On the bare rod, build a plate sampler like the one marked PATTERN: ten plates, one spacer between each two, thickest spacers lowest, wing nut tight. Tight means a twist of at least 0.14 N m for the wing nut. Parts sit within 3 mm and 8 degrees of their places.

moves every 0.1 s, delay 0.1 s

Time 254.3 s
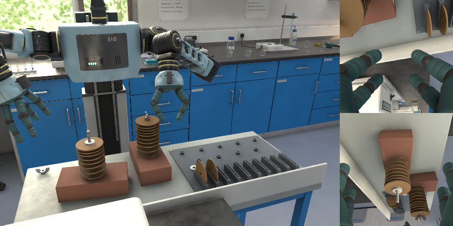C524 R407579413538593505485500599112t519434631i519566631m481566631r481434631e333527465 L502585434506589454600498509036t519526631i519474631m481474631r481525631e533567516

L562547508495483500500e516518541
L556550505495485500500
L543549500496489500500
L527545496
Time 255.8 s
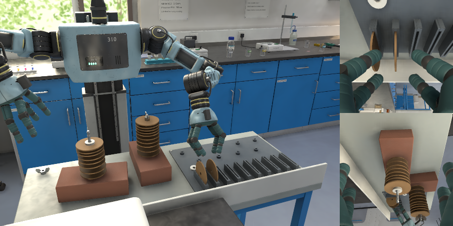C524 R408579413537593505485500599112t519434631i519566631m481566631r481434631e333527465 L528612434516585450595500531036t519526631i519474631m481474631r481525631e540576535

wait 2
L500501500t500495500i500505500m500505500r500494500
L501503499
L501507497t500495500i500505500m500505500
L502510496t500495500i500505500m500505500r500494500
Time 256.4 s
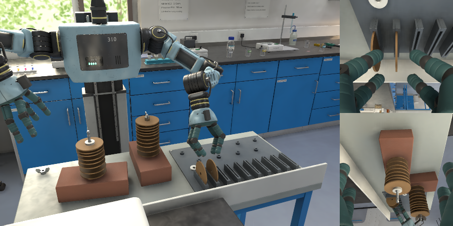C524 R408579413537593505485500599112t519434631i519566631m481566631r481434631e333527465 L528613434516585450595500531030t519523631i519477631m481477631r481522631e539577534

L502512494t500495500i500505500m500505500r500494500
L502512494t500495500i500505500m500505500r500494500
L502511494t500495500i500505500m500505500r500494500
L501509495t500495500i500505500m500505500r500494500
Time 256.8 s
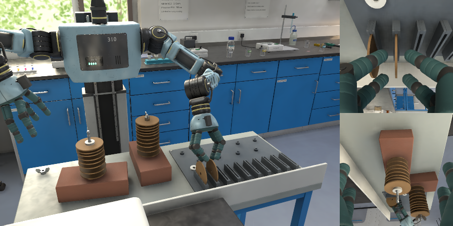C524 R408579413537593505485500599112t519434631i519566631m481566631r481434631e333527465 L529617431516585450595500531017t519516631i519483631m481483631r481515631e538578533

L501507497t500495500i500505500m500505500r500494500
L501504499t500495500i500505500m500505500r500494500
L501502500499499500500t500495500i500505500m500505500r500494500
Lt500495500i500505500m500505500r500495500
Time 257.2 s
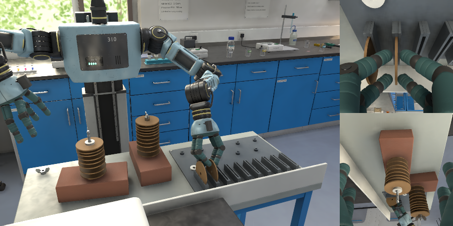C524 R408579413537593505485500599112t519434631i519566631m481566631r481434631e333527465 L529620430516585450595500531007t519511631i519488631m481488631r481509631e537579532

Lt500495500i500505500m500505500r500499500
Lt500498499i500504498m500505498r500494497
Lt500492495i500513493m500513493r500485492
Lt500487492i500521488m500521488r500477486
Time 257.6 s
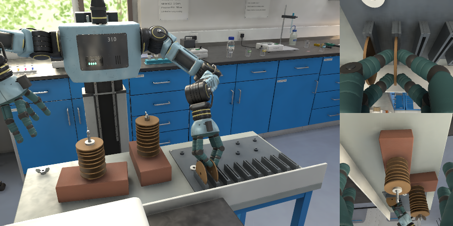C524 R407579413537593505485500599112t519434631i519566631m481566631r481434631e333527465 L529620430517585450595500532000t519507631i519491631m481491632r481507632e537579532

L500499501t500486492i500522487m500523487r500475485
L499496501r500476486
L499486501
L499473501
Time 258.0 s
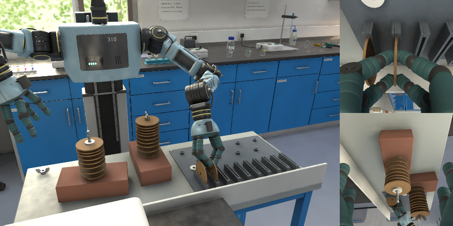C524 R408579413537593505485500599112t519434631i519566631m481566631r481434631e333527465 L529619430517585450595500532000t519506630i519492630m481492631r481505631e537579532

L496455500
L490442499499500502500
L475438499495497507500
L458442500490495513500
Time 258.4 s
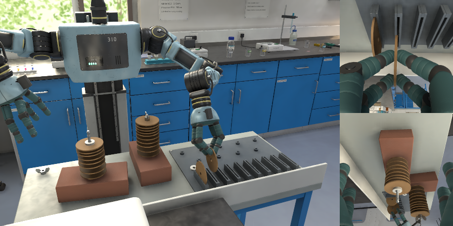C524 R408579413537593505485500599112t519434631i519566631m481566631r481434631e333527465 L528607429516585449595501532000t519506630i519492630m481492631r481505631e538575530

L445448501486492519500
L439452501484491522500
L436457501483491524500
L435461502482491525500
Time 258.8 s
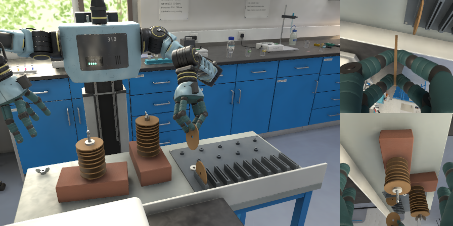C524 R407579413537593505485500599112t519434631i519566631m481566631r481434631e333527465 L511587429506578438590523538000t519506630i519492630m481492631r481505631e537575527

L436467502481490526500
L437474502480490527500
L441483502480490527500
L444491502480490527500
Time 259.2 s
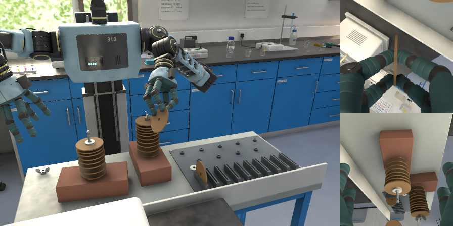C524 R407579413537593505485500599112t519434631i519566631m481566631r481434631e333527465 L486574428492559420570561538000t519506630i519492630m481492631r481505631e528584523

L447497502480490527500
L448501502480490527500
L449504502480490526500
L449505502480490526500
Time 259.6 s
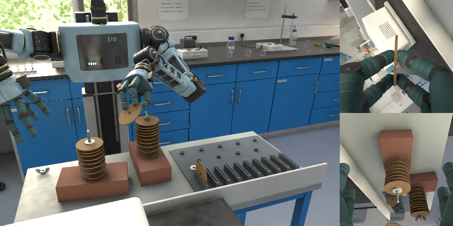C524 R407579413537593505485500599112t519434631i519566631m481566631r481434631e333527465 L470573427488539408546584529000t519506630i519492630m481492631r481505631e519594525

L450506502480489526500
L451508502480490525500
L455516500483491521500
L460525499487494515500e450516523
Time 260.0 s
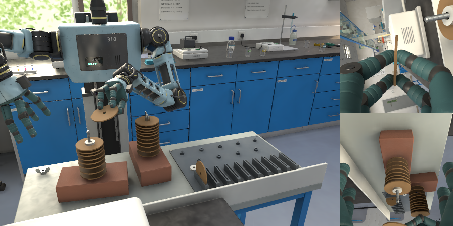C524 R407579413537593505485500599112t519434631i519566631m481566631r481434631e333527465 L450574427494510401511599509000t519506630i519492630m481492631r481505631e493609533

L472530500492497509500e469509518
L484529501
L494520501
hold
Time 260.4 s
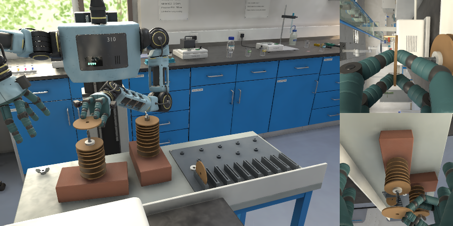C524 R407580413537593505485500599112t519434631i519566631m481566631r481434631e333527465 L441583426498500400500600500000t519506630i519492630m481492631r481505631e485611538

Lt500488494m500523486
hold
hold
hold
hold
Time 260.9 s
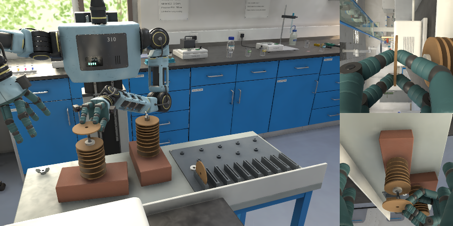C524 R407580413537593505485500599112t519434631i519566631m481566631r481434631e333527465 L441585426497500400500600500000t519506630i519492630m481492631r481505631e485611539

L502499502
hold
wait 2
L502501501
L502503501
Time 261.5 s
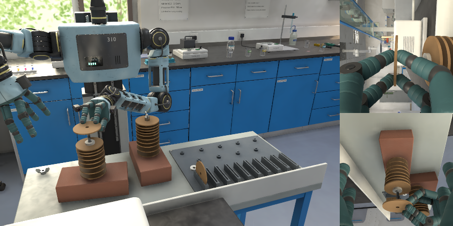C524 R407580413537593505485500599112t519434631i519566631m481566631r481434631e333527465 L441585426497500400500600500000t519506630i519492630m481492631r481505631e485611539

L502506501
L501507502
L501509502
L501508502
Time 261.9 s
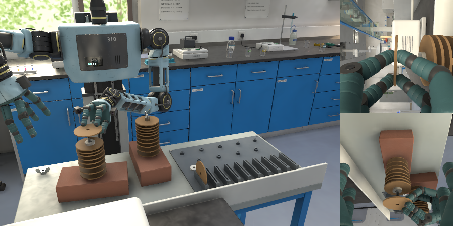C524 R407580413537593505485500599112t519434631i519566631m481566631r481434631e333527465 L441587426497500400500600500000t519506630i519492630m481492631r481505631e485612540

L501506501
hold
hold
hold
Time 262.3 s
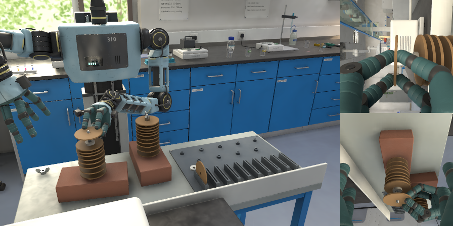C524 R407580413537593505485500599112t519434631i519566631m481566631r481434631e333527465 L442590426497500400500600500000t519506630i519492630m481492631r481505631e485612541

L500500501505500500500
L501500501510500499500
L501501501515500499500
L500502501517500499500
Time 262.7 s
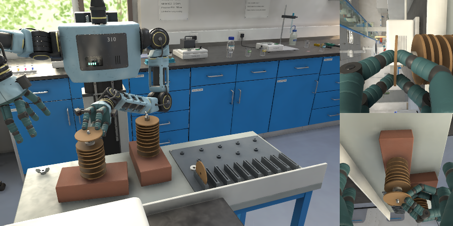C524 R407579413537593505485500599112t519434631i519566631m481566631r481434631e333527465 L442590426498507400500600507000t519506630i519492630m481492631r481505631e485612540

L500502500516500499500
L500502500514500500500
L501501501509500500500
L500500501505500500500
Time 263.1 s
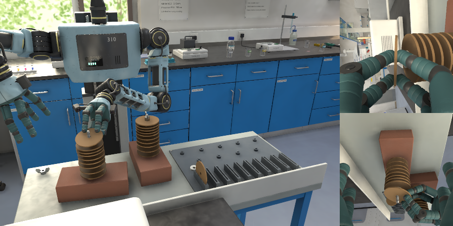C524 R407579413537593505485500599112t519434631i519566631m481566631r481434631e333527465 L442591426498526404501596526000t519506630i519493630m481492631r481505631e484610534

hold
hold
L501499501
L501499502t500491496i500516492m500518491r500482491
L501497505t500497498i500506497m500506497r500494497
